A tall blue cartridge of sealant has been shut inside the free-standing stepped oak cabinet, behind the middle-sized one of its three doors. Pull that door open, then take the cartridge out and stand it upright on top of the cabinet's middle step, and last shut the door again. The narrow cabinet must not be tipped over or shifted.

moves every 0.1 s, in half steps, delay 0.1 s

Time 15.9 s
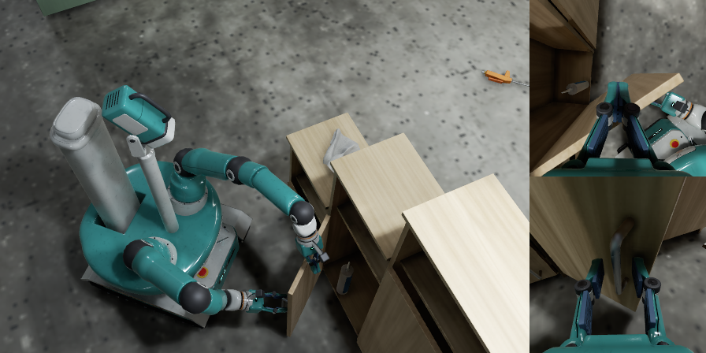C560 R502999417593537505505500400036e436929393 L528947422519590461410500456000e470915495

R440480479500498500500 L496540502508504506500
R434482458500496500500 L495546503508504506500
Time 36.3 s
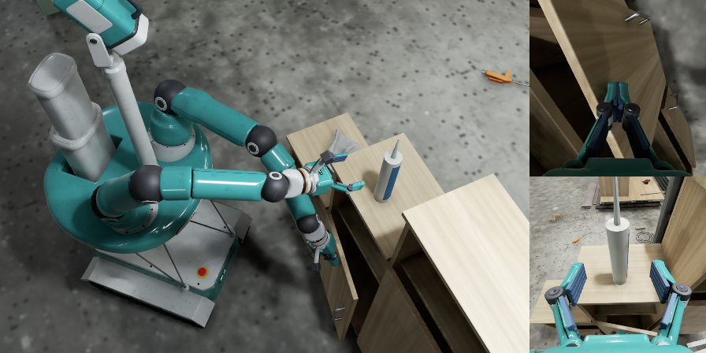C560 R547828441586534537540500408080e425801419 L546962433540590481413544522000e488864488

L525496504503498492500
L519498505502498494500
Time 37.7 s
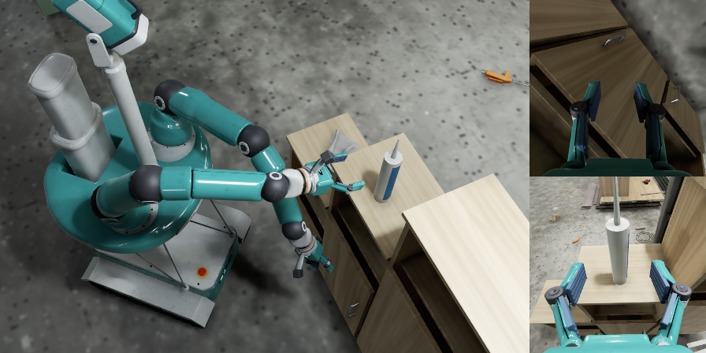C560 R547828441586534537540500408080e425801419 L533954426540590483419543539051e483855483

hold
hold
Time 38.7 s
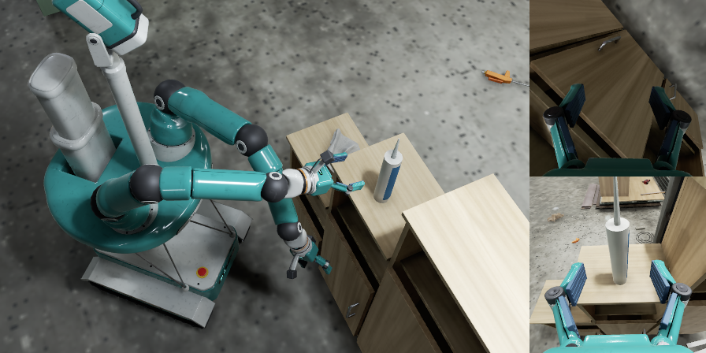C560 R547828441586534537540500408080e425801419 L530954425538591483419542542081e482853482

hold
hold
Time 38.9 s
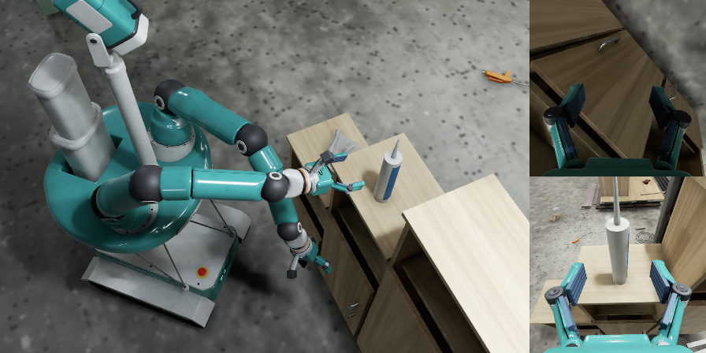C560 R547828441586534537540500408080e425801419 L530954425538591483419542542081e482853482

done
